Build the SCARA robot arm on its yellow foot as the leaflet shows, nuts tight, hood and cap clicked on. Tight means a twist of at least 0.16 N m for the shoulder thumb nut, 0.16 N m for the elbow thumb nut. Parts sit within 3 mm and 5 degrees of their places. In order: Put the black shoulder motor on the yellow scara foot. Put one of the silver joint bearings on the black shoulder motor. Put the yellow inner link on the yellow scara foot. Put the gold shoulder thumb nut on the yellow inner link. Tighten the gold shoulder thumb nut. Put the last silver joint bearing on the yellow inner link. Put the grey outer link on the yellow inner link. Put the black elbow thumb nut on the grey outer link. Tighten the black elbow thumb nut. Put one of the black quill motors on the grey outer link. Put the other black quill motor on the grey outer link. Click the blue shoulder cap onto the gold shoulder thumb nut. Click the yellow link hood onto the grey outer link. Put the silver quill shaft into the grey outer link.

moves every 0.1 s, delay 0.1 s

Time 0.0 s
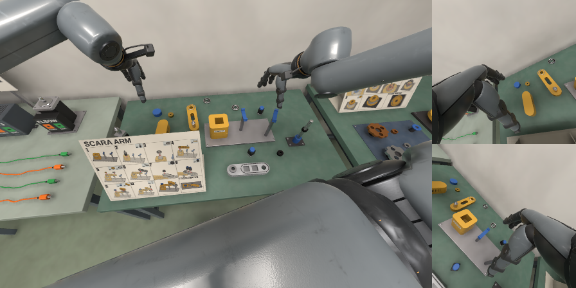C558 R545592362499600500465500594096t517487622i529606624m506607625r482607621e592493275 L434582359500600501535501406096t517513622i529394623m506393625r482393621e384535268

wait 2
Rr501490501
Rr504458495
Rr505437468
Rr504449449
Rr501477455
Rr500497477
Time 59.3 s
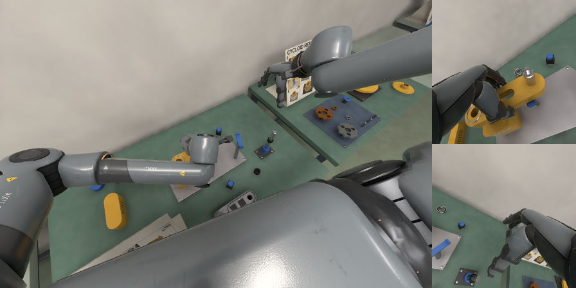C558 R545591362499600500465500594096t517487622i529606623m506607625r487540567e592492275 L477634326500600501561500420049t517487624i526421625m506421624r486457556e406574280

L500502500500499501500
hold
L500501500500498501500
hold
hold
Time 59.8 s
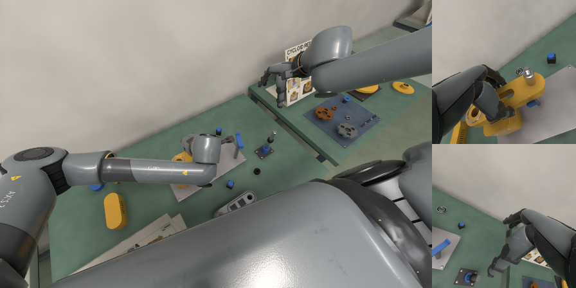C558 R545591362499600500465500594096t517487622i529606623m506607625r487540567e592492275 L477634326498600501562502421049t517487624i526421625m506421624r486457556e407574281

L499500500
L499499500
L499499501
L500498500
L500498499
hold
L499497499
hold
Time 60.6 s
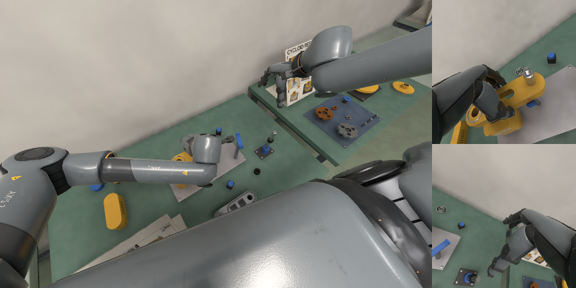C558 R545591362499600500465500594096t517487622i529606623m506607625r487540567e592492275 L477634326498600500562501421049t517487624i526421625m506421624r486457556e407574281

L499499498
L499500498
L499502499
L499502498
L500502498
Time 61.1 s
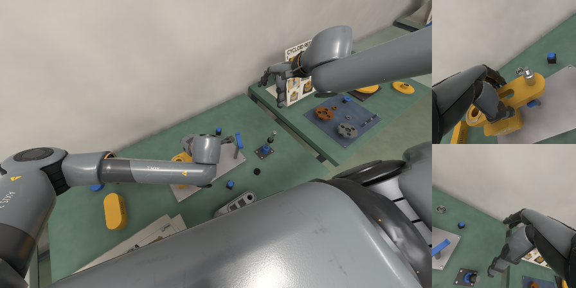C558 R545591362499600500465500594096t517487622i529606623m506607625r487540567e591492275 L477634326498600500561502421049t517487624i526421625m506421624r486457556e407575281

hold
L500502499
hold
L500501499
L499500499
L498500500
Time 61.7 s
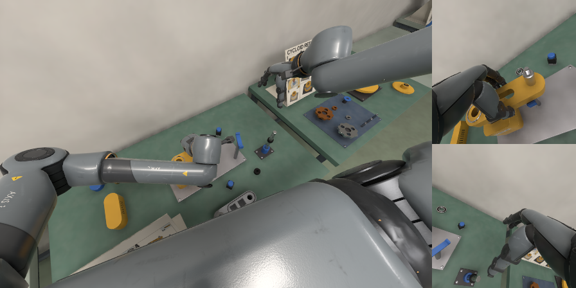C558 R545591362499600500465500594096t517487622i529606623m506607625r487540567e592492275 L477634326498600501561502421049t517487624i526421625m506421624r486457556e407575281

L498500500500499500500
L499498500
L499498501
L499499502
L500497502
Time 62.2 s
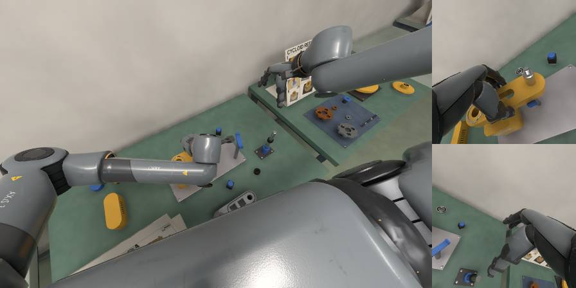C558 R545591362499600500465500594096t517487622i529606623m506607625r487540567e592492275 L477634326497600500561502421049t517487624i526421625m506421624r486457556e407575281

L500498502
L499499501
L499500501
L499501500
L499501500
hold
L500501501
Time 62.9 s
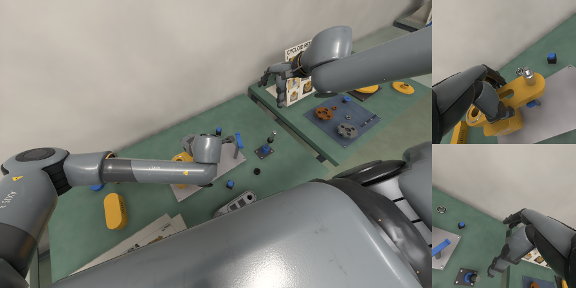C558 R545591362499600500465500594096t517487622i529606623m506607625r487540567e591492275 L477634326497600501562502421049t517487624i526421625m506421624r486457556e407575281

L501500501
hold
L500499500
L501498499
L502498499
L501497499
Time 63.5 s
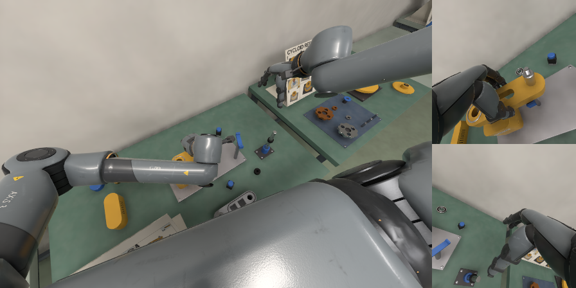C558 R545591362499600500465500594096t517487622i529606623m506607625r487540567e592492275 L477634326497600500562502421049t516487624i526421625m506421624r486457556e408575281

L500497497t508455485
L501499496
hold
L501501498
L500501499
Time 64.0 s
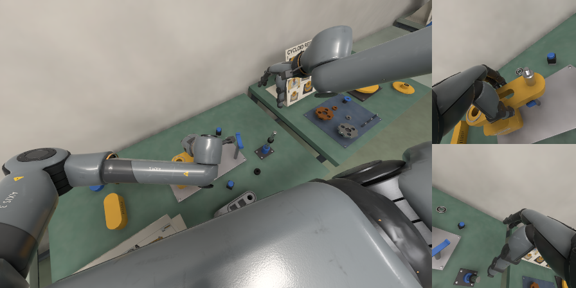C558 R545591362499600500465500594096t517487622i529606623m506607625r487540567e592492275 L478634326497600501562502421049t516486624i526421625m506420625r486457556e408575281

L500502499
hold
hold
hold
L499501498
L498500497
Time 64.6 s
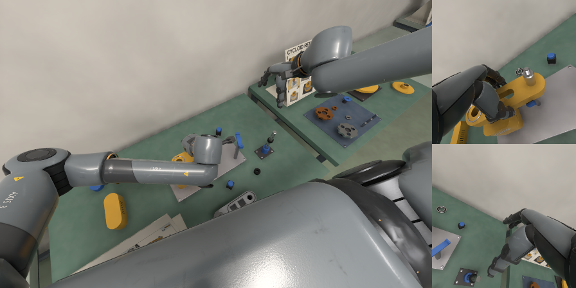C558 R545591362499600500465500594096t517487622i529606623m506607625r487540567e592492275 L477634326497600501561502421049t516487624i526421625m506420625r486457556e408575281

L499500497
L498499497
L498499498
L499500499
hold
